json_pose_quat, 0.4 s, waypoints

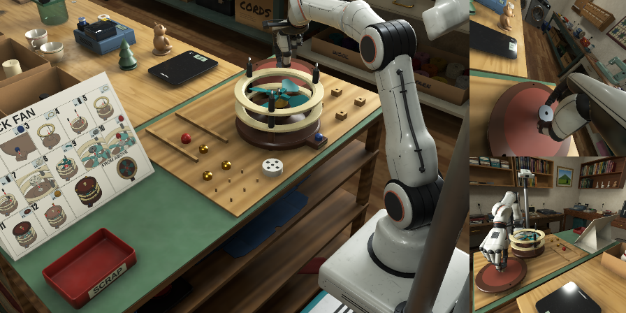R 735 -320 74, 1 -1 -100, 83 -56 1, 24, tips 21 35 176, 22 97 178, 9 64 89, -15 61 80, -31 59 72. Base. Camera -240 860 883, 56 -54 -62, -71 -70 -3
{"arm": {"position": [0.735, -0.320, 0.074], "rotation": [0.004, 0.882, 0.471, 0.001], "gripper": 0.024, "thumb": [0.021, 0.035, 0.176], "index": [0.022, 0.097, 0.178], "middle": [0.009, 0.064, 0.089], "ring": [-0.015, 0.061, 0.080], "little": [-0.031, 0.059, 0.072]}, "base": [0.000, 0.000, 0.000]}

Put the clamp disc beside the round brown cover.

{"arm": {"position": [0.735, -0.320, 0.075], "gripper": 0.023, "ring": [-0.015, 0.062, 0.079], "little": [-0.030, 0.059, 0.073]}}
